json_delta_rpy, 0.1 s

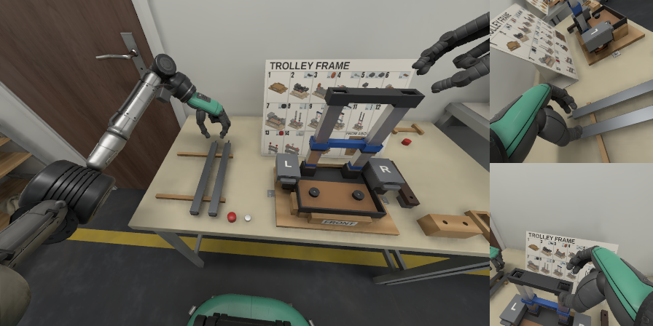R 503 -274 1086, 15 57 -81, 99 -6 14, 44, tips 15 17 124, 24 76 125, 6 76 125, -10 40 66, -21 39 59. L 616 153 853, -6 -1 -100, -18 98 1, 31, tips 15 -24 125, 24 -70 125, 6 -70 125, -9 -40 66, -21 -39 60. Base. Head 5 35. Camera 191 8 1195, 66 7 -75, 9 -100 -2

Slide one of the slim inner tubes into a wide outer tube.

{"left": {"position": {"x": 4.1, "y": -8.6, "z": -1.3}, "rotation": {"roll": 0.0, "pitch": 0.5, "yaw": -2.6}}}
